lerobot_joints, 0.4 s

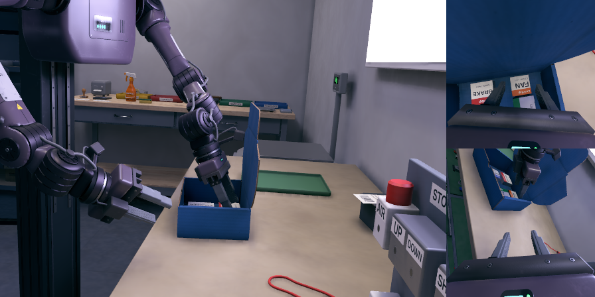R joints 65 66 -123 80 22 35 10, 503 -289 109, 48 76 -45, 67 2 74, 44. L joints 37 3 -63 67 -28 -74 102, 547 -40 66, 44 13 -89, 26 -97 -1, 64. Torso joints 896. Base. Camera 975 -979 408, -43 88 -20, 89 45 6
{"right_j1.pos": 64.6, "right_j2.pos": 66.1, "right_j3.pos": -123.0, "right_j4.pos": 79.9, "right_j5.pos": 22.3, "right_j6.pos": 35.5, "right_j7.pos": 10.3, "right_grip.pos": 40, "left_j1.pos": 37.2, "left_j2.pos": 3.2, "left_j3.pos": -63.5, "left_j4.pos": 67.1, "left_j5.pos": -27.5, "left_j6.pos": -74.1, "left_j7.pos": 101.7, "left_grip.pos": 58, "t1.pos": 896.3, "forward.pos": 0.0, "left.pos": 0.0, "turn_left.pos": 0.0}

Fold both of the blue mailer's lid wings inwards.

{"right_j1.pos": 64.5, "right_j2.pos": 66.1, "right_j3.pos": -123.0, "right_j4.pos": 79.8, "right_j5.pos": 22.3, "right_j6.pos": 35.5, "right_j7.pos": 10.3, "right_grip.pos": 40, "left_j1.pos": 40.1, "left_j2.pos": 11.1, "left_j3.pos": -68.9, "left_j4.pos": 82.9, "left_j5.pos": -31.0, "left_j6.pos": -75.6, "left_j7.pos": 97.0, "left_grip.pos": 40, "t1.pos": 896.4, "forward.pos": 0.0, "left.pos": -0.1, "turn_left.pos": 0.0}
